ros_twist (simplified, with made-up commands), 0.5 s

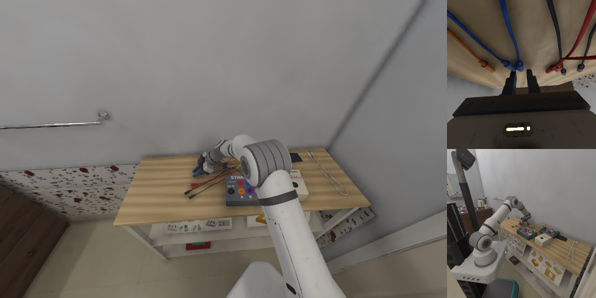R 214 673 20, -57 41 -71, -58 -81 0, 20. Base. Head 46 43. Camera -19 209 663, 51 53 -68, 72 -69 0

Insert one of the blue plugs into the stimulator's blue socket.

twist: {linear: {x: 0.051, y: -0.038, z: -0.004}, angular: {x: 0.00, y: 0.00, z: 0.00}}
gripper: {position: 0.020}
cmd_vel: {linear: {x: 0.000, y: 0.000}, angular: {z: 0.000}}
head: {pan: 0.00, tilt: 0.00}
